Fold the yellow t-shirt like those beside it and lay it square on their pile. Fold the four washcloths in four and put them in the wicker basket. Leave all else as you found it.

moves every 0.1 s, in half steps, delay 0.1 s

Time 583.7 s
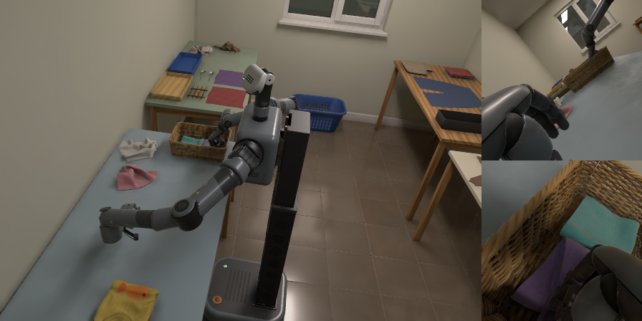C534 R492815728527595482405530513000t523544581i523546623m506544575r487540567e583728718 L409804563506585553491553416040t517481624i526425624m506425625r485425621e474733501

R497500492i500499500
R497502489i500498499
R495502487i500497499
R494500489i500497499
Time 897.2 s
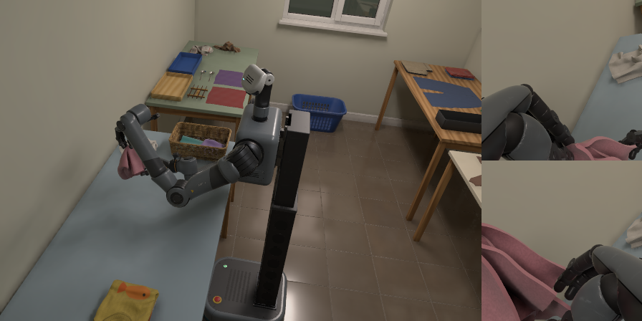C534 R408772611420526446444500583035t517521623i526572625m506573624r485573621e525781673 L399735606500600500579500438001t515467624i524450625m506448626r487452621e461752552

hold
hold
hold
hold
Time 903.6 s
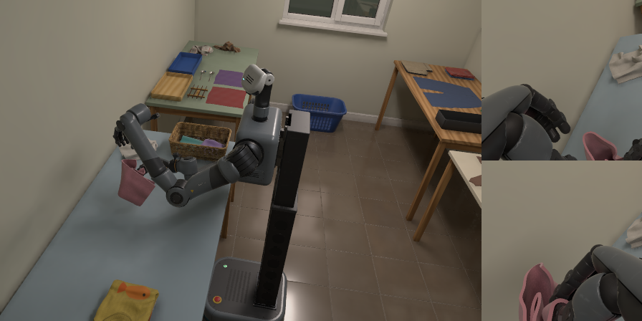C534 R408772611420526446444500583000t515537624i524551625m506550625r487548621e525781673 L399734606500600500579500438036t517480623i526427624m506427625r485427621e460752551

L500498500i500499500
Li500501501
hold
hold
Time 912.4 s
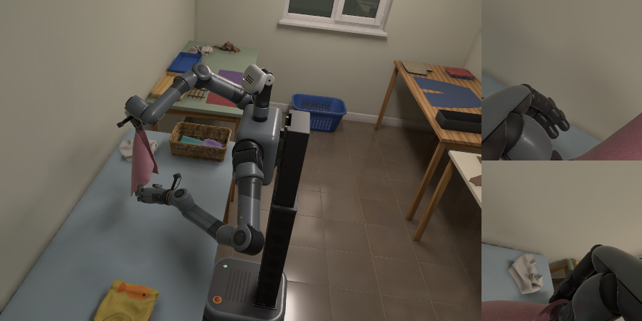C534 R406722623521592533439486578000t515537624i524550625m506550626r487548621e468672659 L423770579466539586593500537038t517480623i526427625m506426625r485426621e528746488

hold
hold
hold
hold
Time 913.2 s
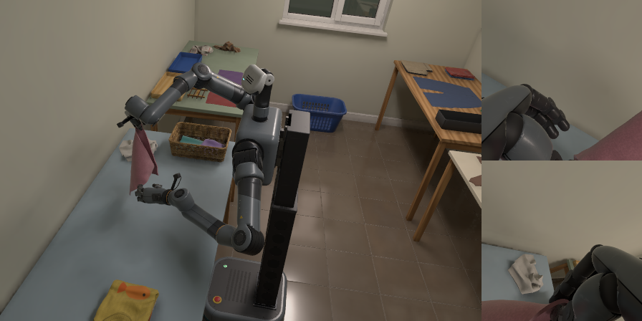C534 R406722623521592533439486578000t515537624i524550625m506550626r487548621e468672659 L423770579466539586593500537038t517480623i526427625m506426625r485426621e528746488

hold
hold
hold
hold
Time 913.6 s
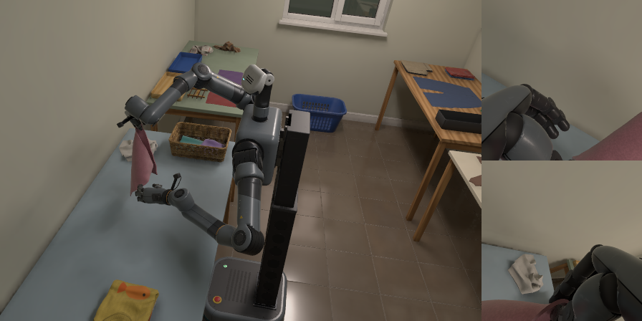C534 R406722623521592533439486578000t515537624i524550625m506550626r487548621e468672659 L423770579466539586593500537038t517480623i526427625m506426625r485426621e528746488

hold
hold
hold
hold
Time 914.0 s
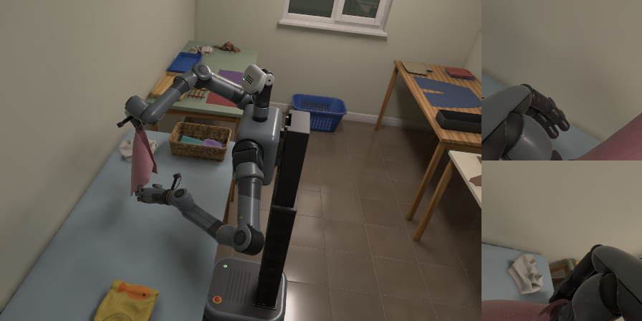C534 R406722623521592533439486578000t515537624i524550625m506550626r487548621e468672659 L423770579466539586593500537038t517480623i526427625m506426625r485426621e528746488

hold
hold
hold
hold
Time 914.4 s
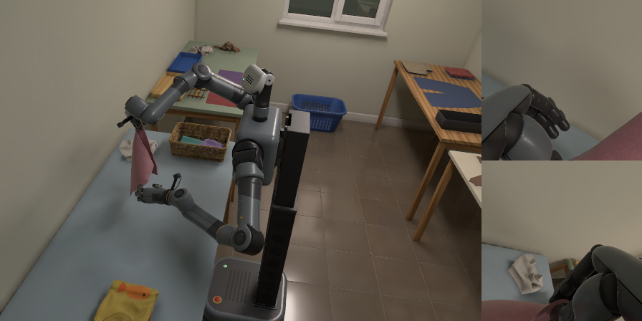C534 R406722623521592533439486578000t515537624i524550625m506550626r487548621e468672659 L423770579466539586593500537038t517480623i526427625m506426625r485426621e528746488

hold
hold
hold
hold
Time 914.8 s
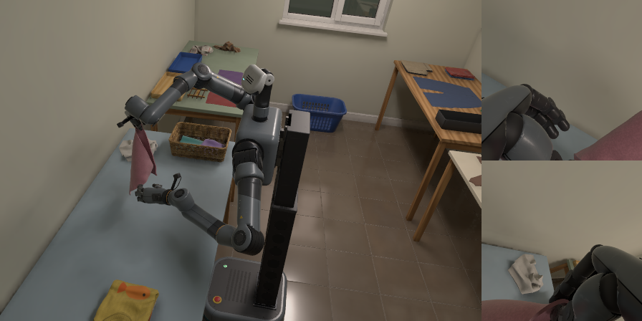C534 R406722623521592533439486578000t515537624i524550625m506550626r487548621e468672659 L423770579466539586593500537038t517480623i526427625m506426625r485426621e528746488

hold
hold
hold
hold
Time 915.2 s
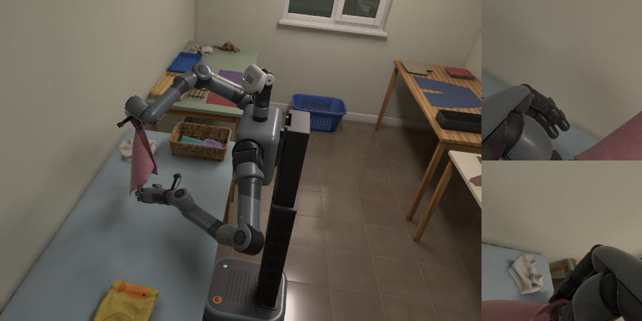C534 R406722623521592533439486578000t515537624i524550625m506550626r487548621e468672659 L423770579466539586593500537038t517480623i526427625m506426625r485426621e528746488

hold
hold
hold
hold
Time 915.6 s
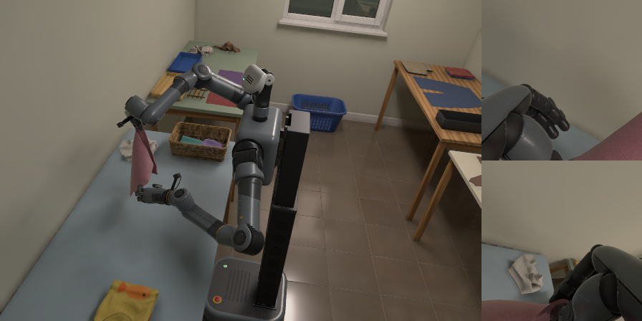C534 R406722623521592533439486578000t515537624i524550625m506550626r487548621e468672659 L423770579466539586593500537038t517480623i526427625m506426625r485426621e528746488

hold
hold
hold
hold
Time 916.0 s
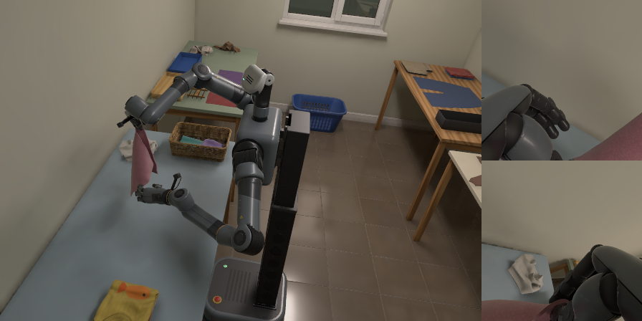C534 R406722623521592533439486578000t515537624i524550625m506550626r487548621e468672659 L423770579466539586593500537038t517480623i526427625m506426625r485426621e528746488

hold
hold
hold
hold
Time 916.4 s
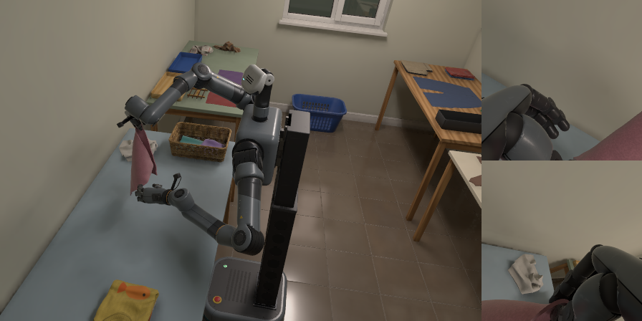C534 R406722623521592533439486578000t515537624i524550625m506550626r487548621e468672659 L423770579466539586593500537038t517480623i526427625m506426625r485426621e528746488

hold
hold
hold
hold
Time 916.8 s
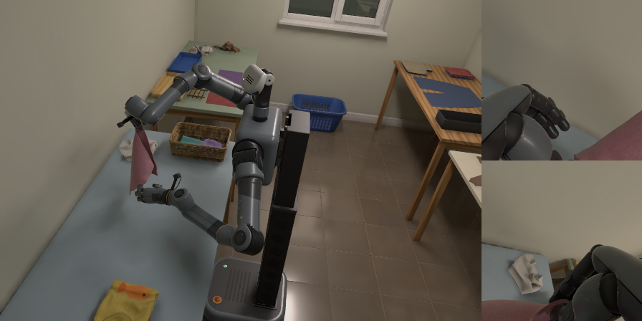C534 R406722623521592533439486578000t515537624i524550625m506550626r487548621e468672659 L423770579466539586593500537038t517480623i526427625m506426625r485426621e528746488

hold
hold
L500488508500496500500e499506504
L502474518500492500500e496514510
L502464527501490501500e488518510
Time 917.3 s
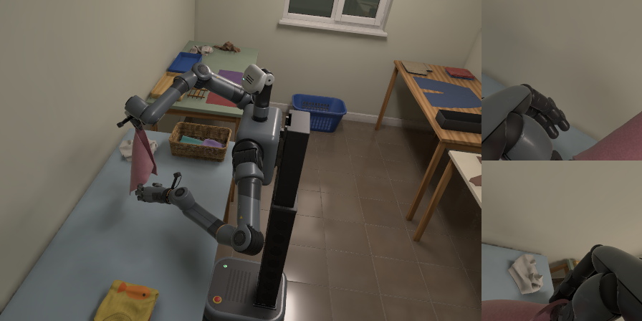C534 R406722623521592533439486578000t515537624i524550625m506550626r487548621e468672659 L423768581463539585592500540038t517480623i526427625m506426625r485426621e527747489

L502458532501488501500
L501452537501486501500
L501448540503484500500
L501448545503482500500
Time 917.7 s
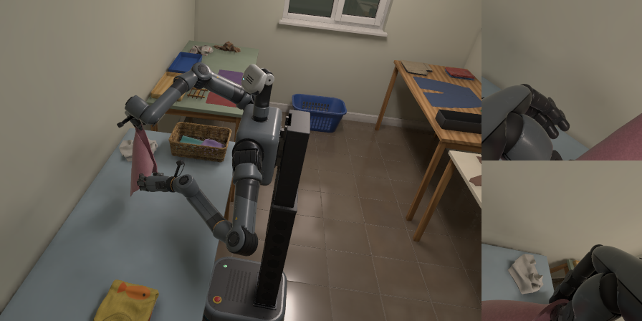C534 R406722623521592533439486578000t515537624i524550625m506550626r487548621e468672659 L423758588454537581587500549038t517480623i526427625m506426625r485426621e520753493

L501448548501482501500e442546544
L500448550501484501500e435544551
L498452548501486501500e434544558
L497458544501488501500e437540564
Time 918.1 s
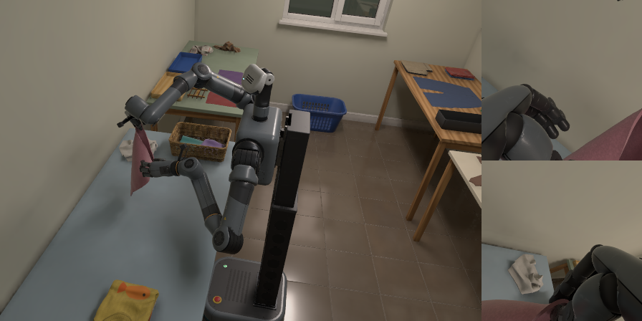C534 R406722623521592533439486578000t515537624i524550625m506550626r487548621e468672659 L422747598444535575580500560038t517480623i526427625m506426625r485426621e507763504

L497462541501488501500e442532564
L500468535500490500500
L499476530500492500500
L500486517
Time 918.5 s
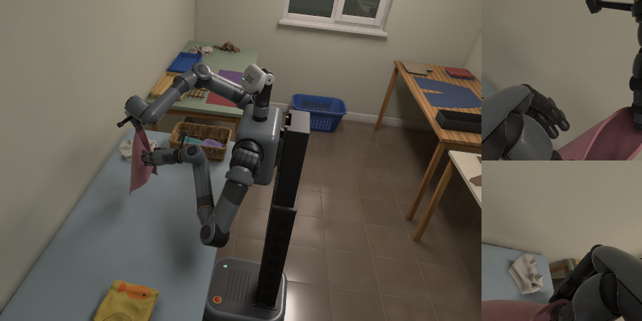C534 R406722623521592533439486578000t515537624i524550625m506550626r487548621e468672659 L421740606438535570575500566038t517480623i526427625m506426625r485426621e497768516

hold
hold
hold
hold
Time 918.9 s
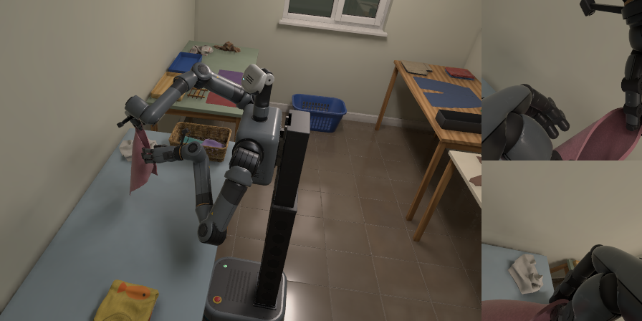C534 R406722623521592533439486578000t515537624i524550625m506550626r487548621e468672659 L421739606438534570575500566038t517480623i526427625m506426625r485426621e496768517

hold
hold
hold
hold
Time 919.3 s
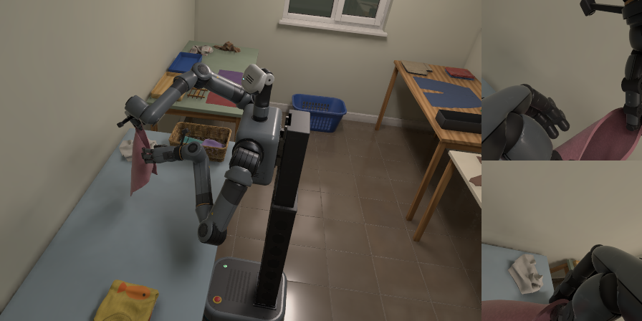C534 R406722623521592533439486578000t515537624i524550625m506550626r487548621e468672659 L421739607438534570575500566038t517480623i526427625m506426625r485426621e496768517

hold
hold
hold
L493496507500496500500
L486494515500492500500
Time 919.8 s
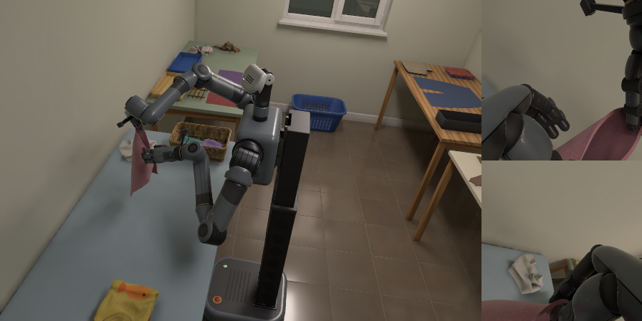C534 R406722623521592533439486578000t515537624i524550625m506550626r487548621e468672659 L421739607437534570575500567038t517480623i526427625m506426625r485426621e495769519

L481494520500488500500
L477496522500486500500
L471496522500488500500e467502543
L468500522501490499500e468498536
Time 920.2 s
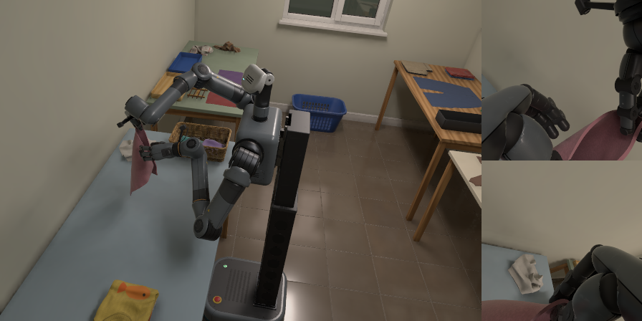C534 R406722623521592533439486578000t515537624i524550625m506550626r487548621e468672659 L416738611431534564568500573038t517480623i526427625m506426625r485426621e489770528

L468504516501492499500
L468506511
L472504506500498500500
L479502505
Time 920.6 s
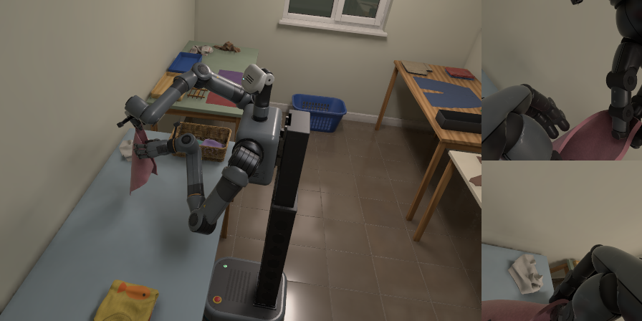C534 R406722623521592533439486578000t515537624i524550625m506550626r487548621e468672659 L409739614429534561565499576038t517480623i526427625m506426625r485426621e485770533

L490500502
L497500500
hold
hold
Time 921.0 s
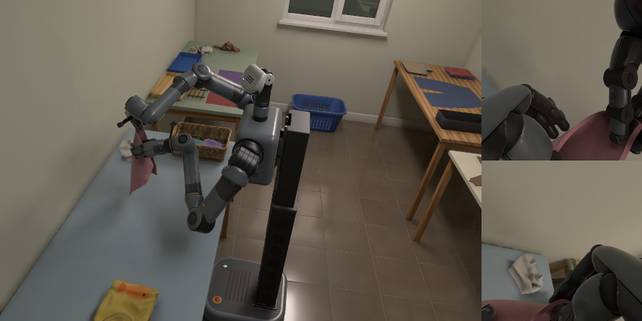C534 R406722623521592533439486578000t515537624i524550625m506550626r487548621e468672659 L407739614428534561565499576038t517480623i526427625m506426625r485426621e484769533

hold
hold
hold
hold
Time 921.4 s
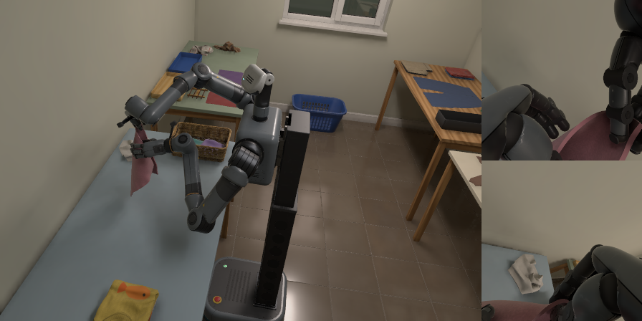C534 R406722623521592533439486578000t515537624i524550625m506550626r487548621e468672659 L407739614428534561565499576038t517480623i526427625m506426625r485426621e484769533

hold
hold
hold
hold
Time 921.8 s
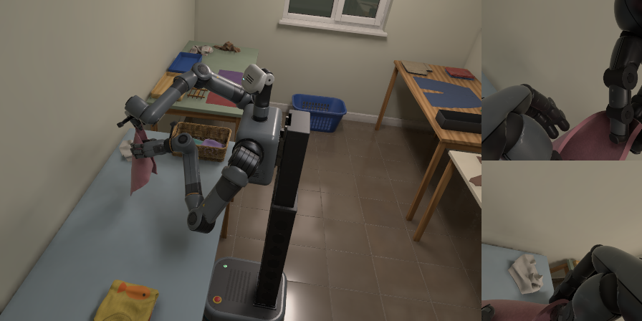C534 R406722623521592533439486578000t515537624i524550625m506550626r487548621e468672659 L407739614428534561565499576038t517480623i526427625m506426625r485426621e484769533

hold
hold
hold
hold
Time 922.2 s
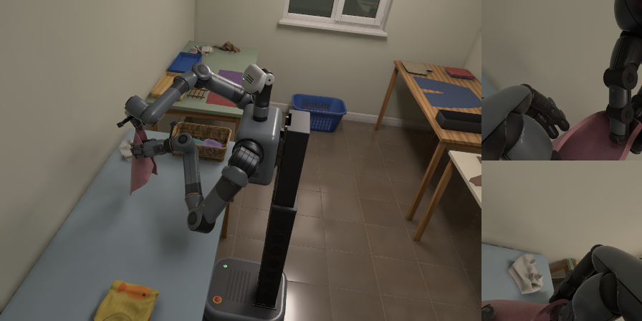C534 R406722623521592533439486578000t515537624i524550625m506550626r487548621e468672659 L407739614428534561565499576038t517480623i526427625m506426625r485426621e484769533

hold
hold
hold
hold
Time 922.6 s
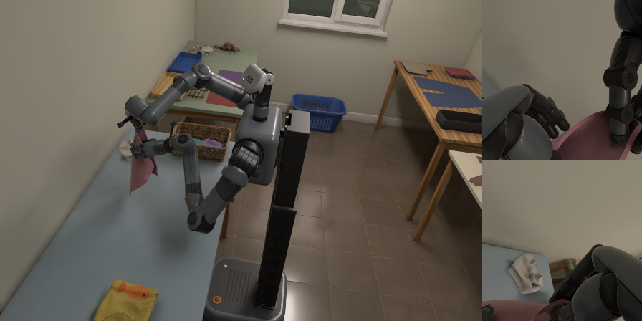C534 R406722623521592533439486578000t515537624i524550625m506550626r487548621e468672659 L407739614428534561565499576038t517480623i526427625m506426625r485426621e484769533

hold
hold
hold
hold
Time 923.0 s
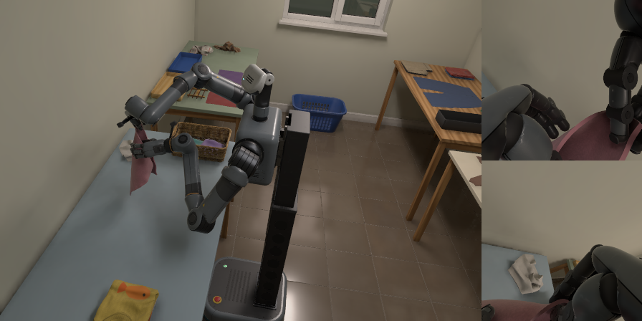C534 R406722623521592533439486578000t515537624i524550625m506550626r487548621e468672659 L407739614428534561565499576038t517480623i526427625m506426625r485426621e484769533

hold
hold
hold
hold
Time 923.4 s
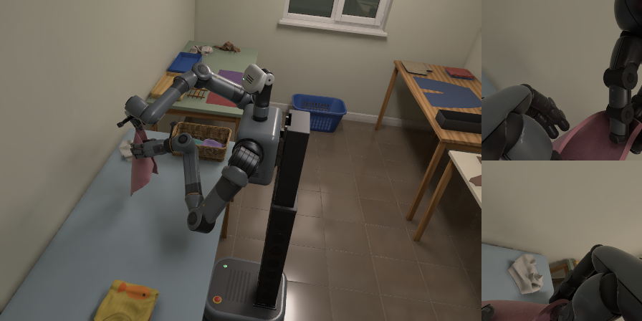C534 R406722623521592533439486578000t515537624i524550625m506550626r487548621e468672659 L407739614428534561565499576038t517480623i526427625m506426625r485426621e484769533

L500502500i500502500m500501500
L503508500t500495501i499506500m500506500r501506500
L504514498t500489501i499506500m500512500r501511500
L506520500499500501500t500489500i499507500m500508500r501510500
L506524500t500494500i499506500m500506500r500505500e510502487
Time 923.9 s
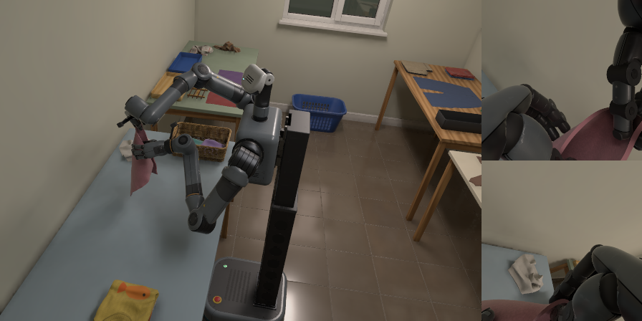C534 R406722623521592533439486578000t515537624i524550625m506550626r487548621e468672659 L408741614428534561565500576024t517473624i525432625m506434625r486434621e486770532

L507528498t500495498i500505499m500502499r500505500e511502486
L508532500t501486495i499509497m500505498r501506500e515504487
L508536500t502481493i499511496m500507497e517506488
L508536500t501488496i499507498m500505499e517506488
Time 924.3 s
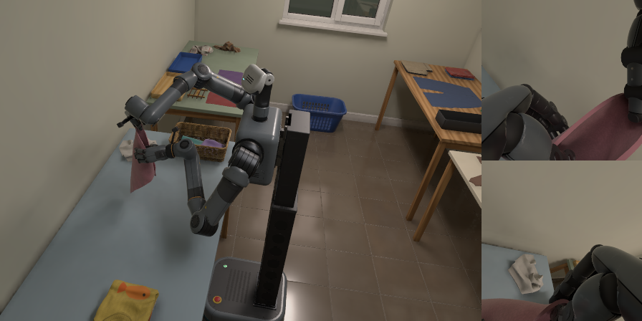C534 R406722623522592533439486578000t515537624i524550625m506550626r487548621e468672659 L409748614428534561565500576004t517461621i525442623m506439623r486441621e489771529

L510538501t500496499i500502499m500501500e518504490
L509538503t500498500i500501500r500501500e517504491
L509540503t500501501e517504491
L507542501t499503501i500501500m500500501r500502500e515504493
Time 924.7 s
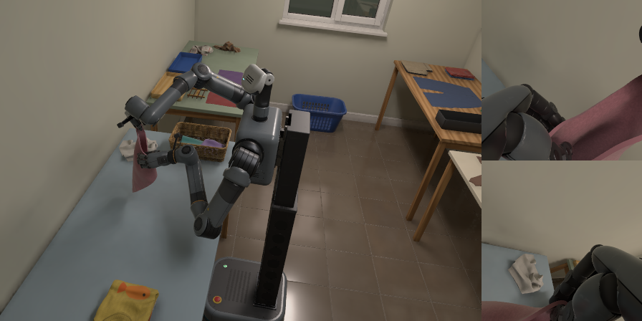C534 R406723623522592533439486578000t515537624i524550625m506550626r487548621e468672659 L411755614428534561565500576001t518459621i525441623m506441623r487443621e492772528

L507538501t499504501i500500501e515504493
L507536501t499503501e514504494
L507530501t500503501r500501500e510502495
L504528501t500502501
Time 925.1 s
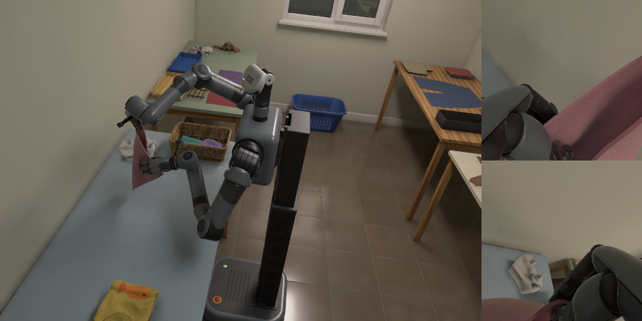C534 R406722623521592533439486578000t515537624i524550625m506550626r487548621e468672659 L412763615428534561565500576006t517463622i525441624m506441624r487445621e495773526

L503524500r500501500
L504518501i500499500
hold
Lt500501500
